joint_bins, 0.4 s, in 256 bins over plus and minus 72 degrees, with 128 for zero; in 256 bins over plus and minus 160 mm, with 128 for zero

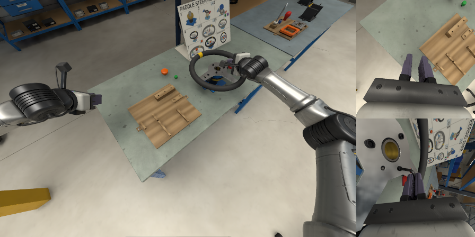R joints 78 41 -81 73 -133 33 -52, 780 -286 140, 86 17 -48, 47 10 88, 4. L joints 100 74 -97 126 -115 60 46, 508 329 183, 63 -14 -76, -21 -98 0, 19. Torso joints 296. Base. Head 0 63. Camera 223 0 567, 45 0 -89, 0 -100 0

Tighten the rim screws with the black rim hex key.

124 125 135 135 99 152 160 0 128 128 128 128 128 128 128 50 128 128 128 128 128 128
